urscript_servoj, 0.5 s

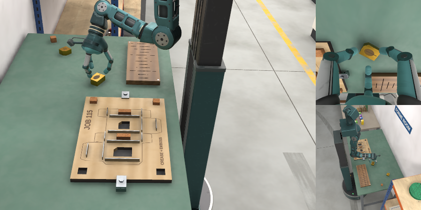R joints 27 -13 119 41 -100 103, 310 -37 60, 0 0 -100, -50 -86 0, 61, tips 0 -39 153, 34 20 152, -33 19 152. Torso joints 839. Base. Camera 170 1274 853, -7 -80 -59, -100 5 6
servoj([0.4674, -0.2298, 2.0749, 0.7091, -1.7431, 1.7934])
rq_move(149)
set_thumb([0.000, -0.039, 0.153])
set_index([0.034, 0.020, 0.152])
set_middle([-0.033, 0.019, 0.152])
set_torso([0.839])
set_base([0.000, 0.000, 0.0000])

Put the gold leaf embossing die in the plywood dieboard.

servoj([0.4675, -0.2367, 2.0346, 0.7024, -1.7013, 1.7673])
set_index([0.034, 0.019, 0.152])
set_middle([-0.034, 0.019, 0.152])
set_base([0.000, 0.000, 0.0003])
